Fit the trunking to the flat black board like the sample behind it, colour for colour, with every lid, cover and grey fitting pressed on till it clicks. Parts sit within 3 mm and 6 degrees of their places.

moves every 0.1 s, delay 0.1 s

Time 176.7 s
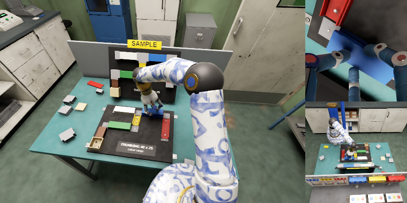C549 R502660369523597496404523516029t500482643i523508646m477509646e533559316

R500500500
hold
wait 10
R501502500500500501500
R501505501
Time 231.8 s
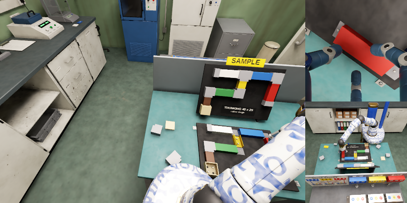C549 R659667317499597477508523597051t500467646i529516647m471517647e601568291

hold
hold
B499496500
B499490500
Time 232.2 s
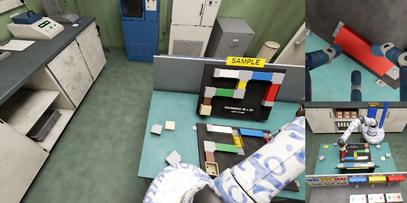C549 R659667317498597478509523597051t500467646i529516647m471517647e601567291

B498483500
B497477500
B496470500
B495465500
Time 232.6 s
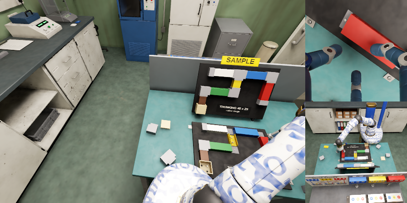C549 R660667317499597478509523597051t500467646i529516647m471517647e599567292

B495461500
B494456500
B494454500
B494453500
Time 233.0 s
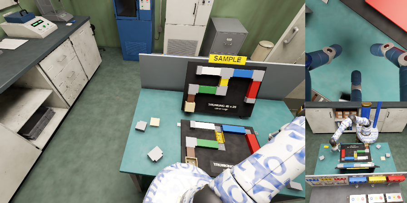C549 R659667317498597477509523597051t500467646i529516647m471517647e598567292

B494453500
R500500500 B494454500
B494457500
B495459500
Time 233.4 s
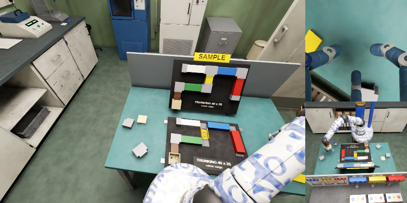C549 R659667317498597478509523597051t500467646i529516647m471517647e598568292

B496464500
B496469500
B496475500
B497482500
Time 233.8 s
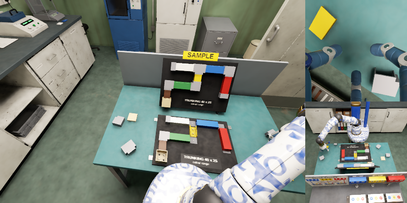C549 R659668317498597478509523597051t500467646i529516647m471517647e599568292

B499489500
hold
hold
hold
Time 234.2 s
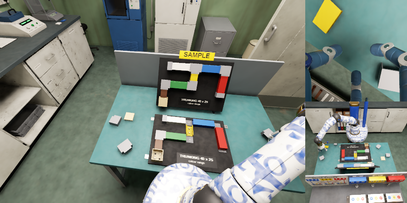C549 R659668317498597478509523597050t500467646i529516647m471517647e601568291

hold
hold
hold
R502500508502498500500t500497500i502502500m497501500
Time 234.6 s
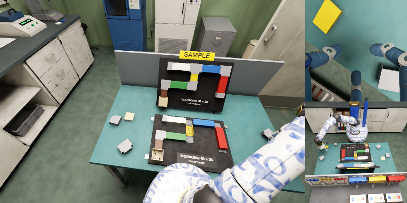C549 R659667317498597478509523597050t500467646i529516647m471517647e601568291

R506500517505496500500t500491500i507505500m493504500
R509500525507493500500
R511500531508491500500
R511500534509491500500
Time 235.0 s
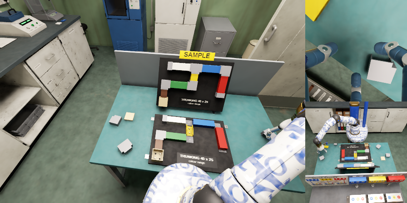C549 R662667326500599485501515599065t500459647i535520647m465520647e602570292

R511502534510491500500
R510506529509493500500
R507509521507495500500
R504511512504496500500
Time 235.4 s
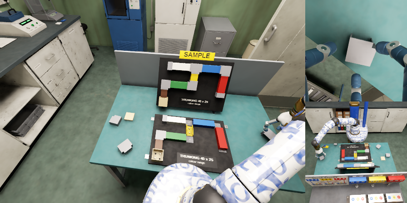C549 R667669340500600497490503599067t500458647i536521647m464521647e606577294

R501511504
R500507501
R500502500
hold
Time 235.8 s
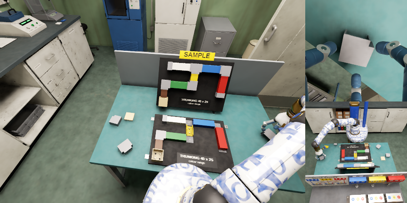C549 R668673342500600500487500599067t500458647i536521647m464521647e608581295

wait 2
R501504500
R501508500500501500500
R501511500
R500512500
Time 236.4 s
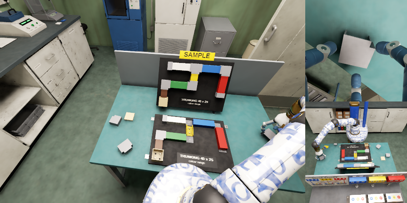C549 R668675342500600500488500599067t500458647i536521647m464521647e608582295

R499511500
R500507500
R500503500
hold
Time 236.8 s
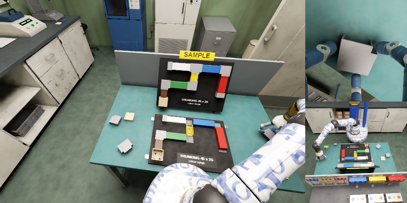C549 R668679342500600500488500599067t500458647i536521647m464521647e609584296

hold
hold
R500501500t500505500i495497500m505497500
R500502500t500511500i490494500m510494500
Rt500512500i489494500m510494500
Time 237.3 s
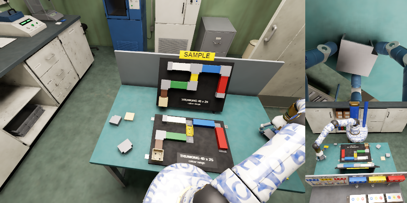C549 R668680342500600500488500599062t500461647i534520647m466519647e609584296

Rt500503500i496497499m505497499
Rt500509497i486492495m514492495
Rt500518493i476486489m524486489
Rt500522491i473484486m527485486
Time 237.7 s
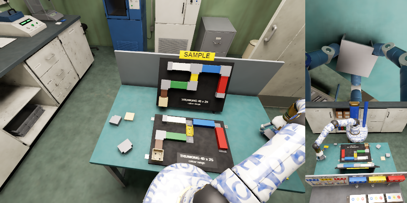C549 R668680342500600500488500599053t500465647i530517647m470517647e609584296

Ri473485487
hold
Rm526486488
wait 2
R500491500
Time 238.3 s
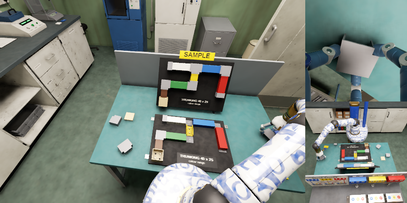C549 R668680342500600500488500599051t500467646i529517646m471516646e609584296

R498481500
R492472501500497500500
R482468504500493500500
R466473507500486500500
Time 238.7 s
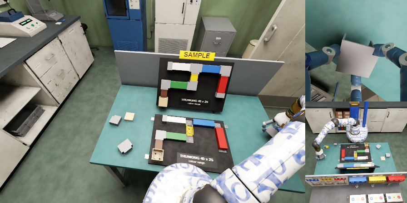C549 R665671342501600500485500599051t500467646i529517646m471516646e607580295

R452482509499479501500
R445490510499476501500
R443496511499475500500
R442499511499475500500
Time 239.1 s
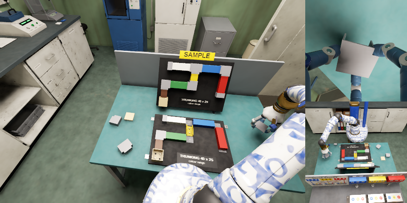C549 R644664346501600500455501589051t500467646i529517646m471516646e597565293

R442500511499475501500
R443500511500476501500
R443500511500476501500
R448500510499477501500
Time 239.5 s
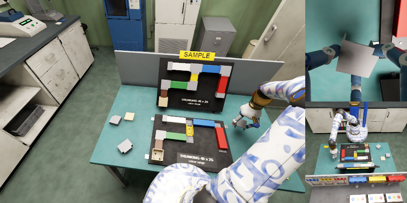C549 R619664351502600500425501567051t500467646i529517646m471516646e587555292

R454501509499480500500
R462504508500484500500
R469508506500487501500
R483511503500492501500
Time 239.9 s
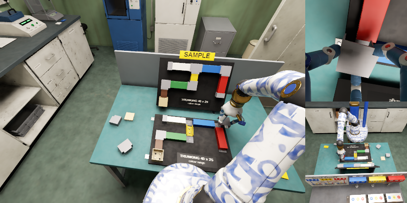C549 R600665355502600500410502543051t500467646i529517646m471516646e580551294

R494512501e505506504
R499508500e506505503
R500503500
hold
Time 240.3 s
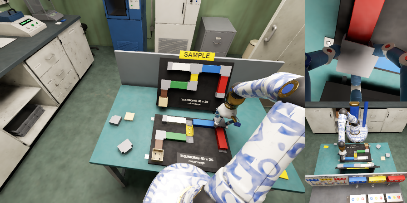C549 R597669355502600500408501538051t500467646i529517646m471516646e581553295

hold
Ri474484488m527487488
hold
R501499500
hold
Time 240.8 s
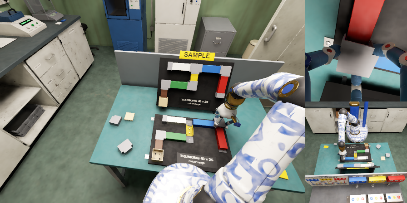C549 R597669355501600500408501539051t500467646i530517646m472517646e581553295

hold
hold
R500501501500501500500
R499503502500502500500
R499504501
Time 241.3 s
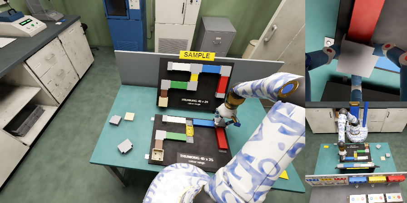C549 R597670356501600500408501540051t500467646i530517646m472517646e581553296

R500504500
R500505500
R500505500
R500503500
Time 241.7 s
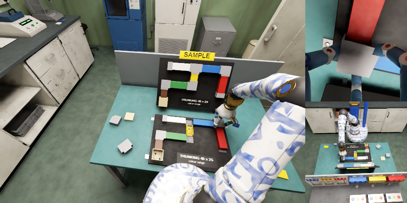C549 R597672356501600500408501540051t500467646i530517646m472517646e581554297

R500501500
hold
hold
R500504500
R500508500t500519493i473485487m526485488
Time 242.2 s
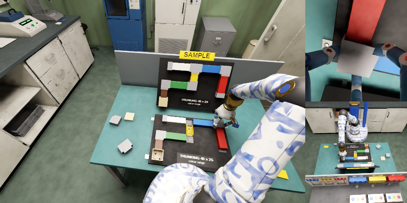C549 R597672356501600500408501540051t500467646i530517646m472517646e582555297

R500510500
R500509500
R500510500
R500510501
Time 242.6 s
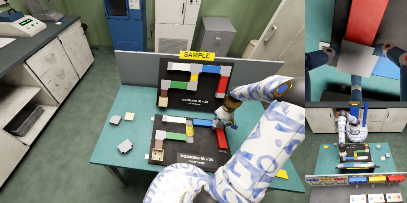C549 R597676356501600500408501540051t500467646i530517646m472517646e583557299

R500512501
R501514501
hold
hold
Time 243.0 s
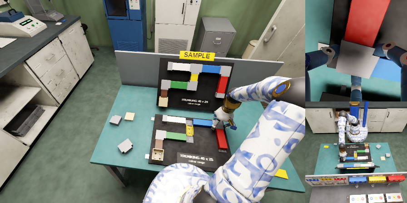C549 R597678357502600501409501540051t500467645i530517645m472516645e583557301

R500507500
R500502500
R500499500
R500498500
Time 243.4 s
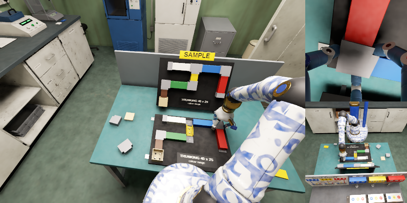C549 R597677356501600500409501540051t500467646i530517645m472516645e583557299

R500498501
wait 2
Rt500510497i486492496m513492495
Rt500501500i499500500m501500500
Rt500499500i501500500m499500500
R500497500t500499500i501501500m499501500
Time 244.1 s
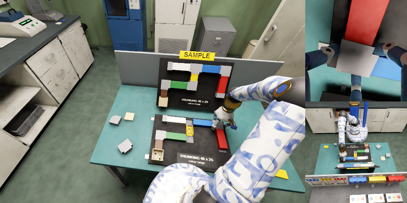C549 R597677356501600500409501540054t500465646i532517646m471517646e583557299

R500492500t500498500i501501500m499501500
R500487499t500498500i501501500m498501500
R502483495500503499500
R504482488499507499500m497502500
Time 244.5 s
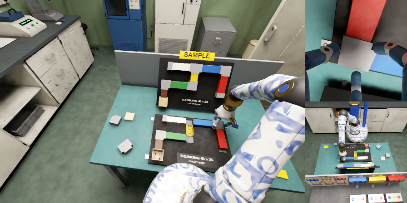C549 R597673356502600501409501541058t500463646i534518646m470518646e582555298

R507487475499515499500t500498500i500501500m497502500
R511493462498522498500
R514497455497526497500m498501500
R515499452497528497500i501501500
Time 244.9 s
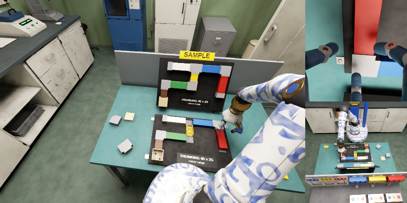C549 R601668343505600498422505563062t500461646i534519646m467520646e578549291

R516500451496529497500
R516500450496529498500
R516500451496529498500
R516500451495529499500
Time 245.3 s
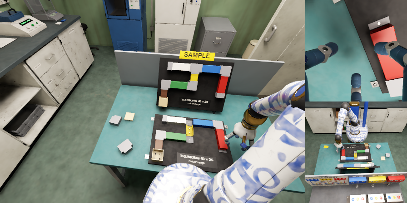C549 R608668321506599491457511589063t500461646i535520646m466520646e574544284

R515500451495529499500
R516500451495528499500
R515500455495526500500
R513500460496524501500
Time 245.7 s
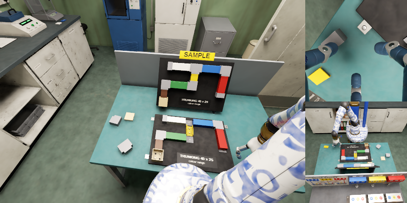C549 R615668300501598483498517598063t500461646i535520646m466520646e574542279

R511502466496520500500
R509505472497515500500
R505509484498509500500
R503511493499504500500
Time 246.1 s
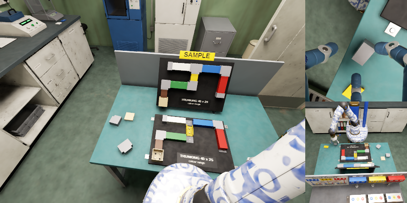C549 R619669286495598479525522594063t500461646i535520646m466520646e578543276

R501507499
R500502500
R499500500500500500500
hold
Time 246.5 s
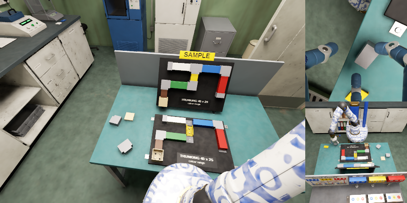C549 R619672285494597479527522594063t500461646i535520646m466520646e580544277

R500500500
R500503499t500503500i496498500m504497500
R500507498t500500501i499500501m500500501
R500509499t500503500i496498500m504498500
R500508500t500499500i501501500m499501500
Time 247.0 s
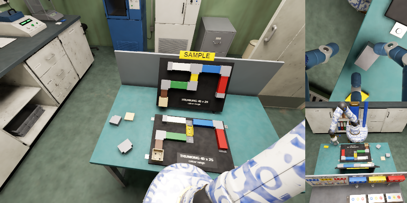C549 R619674285494597479527522594059t500462646i533519646m468519646e581545278

R500504500
hold
R500500500
hold
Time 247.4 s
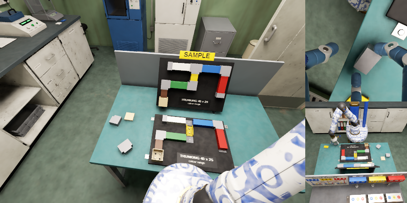C549 R619676285494597479527522594062t500461646i534520646m467519646e583546279

Rt500502500i498499500m502499500
R500502500t500508500i493496500m507496500
R500503500t500512500i490494500m510494500
Rt500512500i490494500m510494500
Rt500508500i499500500m501500500
Rt500499499i496499498m504499498
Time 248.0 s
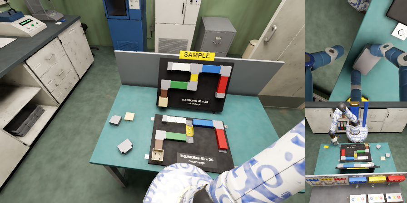C549 R619676285494598479527522594045t500472646i528515647m472515647e583546279

Rt500499498i493498497m507498497
Rt500499499
hold
Rt500502500i493497499m508498499
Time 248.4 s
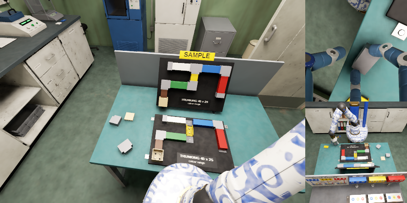C549 R619676285494598479527522594041t500474645i527514646m474513646e583546279

Rt500503499i492497498m509497498
Rt500504499i491497497m510497497
Ri489497497m511496497
Ri489497497
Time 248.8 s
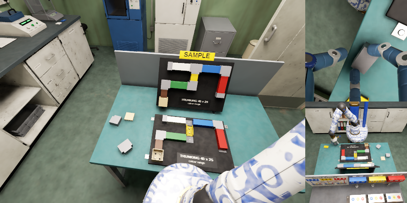C549 R619676285494598479527522594038t500477644i527512646m474512646e583546279

Rt500501500m511497497
hold
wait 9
R500492500
R500483501
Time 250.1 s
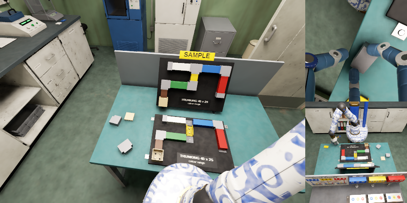C549 R619676285494598479527522594036t500478644i527511646m474511646e583546279

R497474505
R492469512500499500500
R483473525500497500500
R475481536499496500500
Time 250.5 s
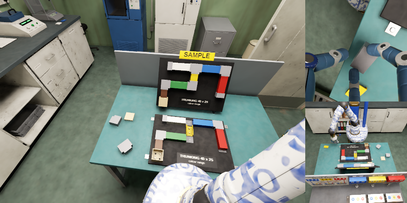C549 R618666287495598479526522594036t500478644i527511646m474510646e576542276

R470490542499495500500
R468496543500495500500
R468500538500495501500
R470501532500496501500
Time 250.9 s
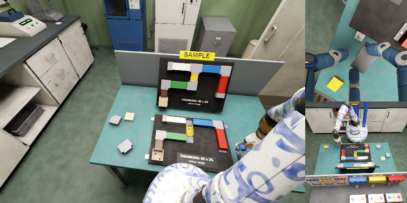C549 R605661304497597477520523595036t500478644i527511646m474510646e568540279

R475504526501497500500
R481507520501497500500
R489511511
R496512504
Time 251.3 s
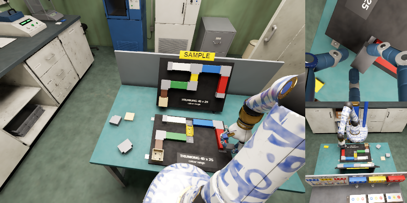C549 R594662316498597477514523596036t500478644i527511646m474510646e566541284

R499507500
R500502499
hold
R500500500
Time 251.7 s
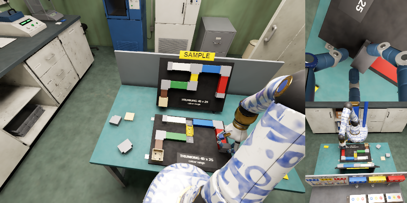C549 R593666317498597477514523596036t500478644i527511646m474510646e567542287

hold
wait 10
R500501499
R500503498
R501504499
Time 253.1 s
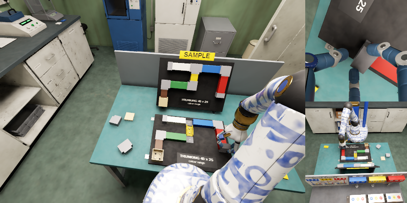C549 R593666316498597478514523596036t500478644i527511646m474510646e567542287

R501504500
R500505500e505502500
R499505500
R500503500
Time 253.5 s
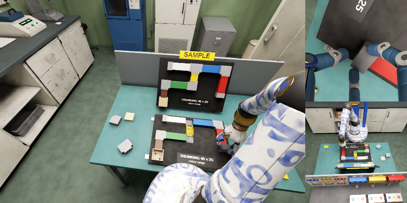C549 R593668316498597478514523596036t500478644i527511646m474510646e568543287

R500501500
hold
hold
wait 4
R500504500
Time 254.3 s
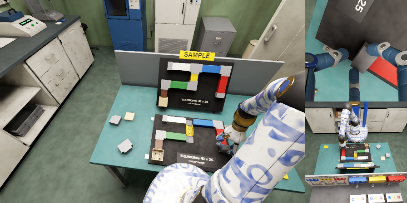C549 R593669316498597478514522596036t500478644i527511646m474510646e569543287

R500508500
R500510500
R500510500
R500510500
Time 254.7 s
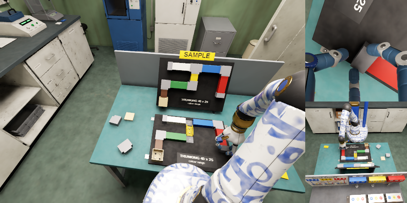C549 R593672316498597477514523596036t500478644i527511646m474510646e570544289

R500510500
R500513499
R500514498
hold
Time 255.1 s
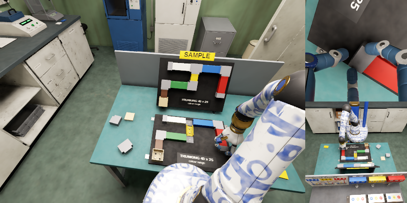C549 R594674317498598479514521597035t500478644i527507644m474506644e571546291

hold
R499505496m510503499
R499500496
R500497497
